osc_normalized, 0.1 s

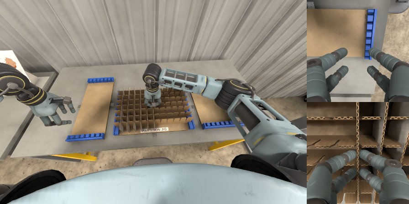R 451 -23 71, 0 0 -100, -1 100 0, 3, tips 18 -10 131, 19 10 131, -19 10 130, -19 -10 130. L 340 356 181, 0 0 -100, -100 -2 0, 34, tips 19 25 131, 19 -25 131, -19 -25 131, -19 25 131. Base. Head -4 57. Camera 123 -3 593, 54 -4 -84, -7 -100 0

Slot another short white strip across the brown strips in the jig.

[0.000, 0.000, 0.000, 0.000, 0.000, 0.000, 0.72, 0.000, 0.000, 0.000, 0.000, 0.000, 0.000, 0.000, -0.006, 0.006, 0.000, 0.006, 0.006, 0.000, 0.000, 0.000, 0.000, 0.000, 0.000, 0.38, 0.000, 0.000, 0.000, 0.000, 0.000, 0.000, 0.000, 0.000, 0.000, 0.000, 0.000, 0.000, 0.000, 0.000, 0.000, 0.000, 0.000]
